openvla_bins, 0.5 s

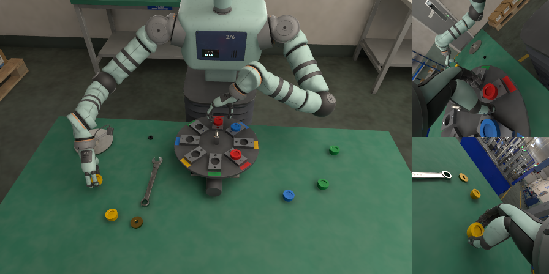R -365 141 970, 0 71 70, 12 70 -71, 29, tips 13 17 104, 18 59 105, 3 59 105. L 54 -72 1060, 1 71 70, 99 -9 8, 51, tips 12 -8 105, 18 -71 106, 4 -71 105. Base. Camera 822, -1 -71 -70

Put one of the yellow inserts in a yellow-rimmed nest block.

208 90 117 127 98 97 44 128 134 126 128 125 127 129 127 128 210 141 106 128 103 104 162 128 128 128 128 128 128 128 128 128 128 128 128
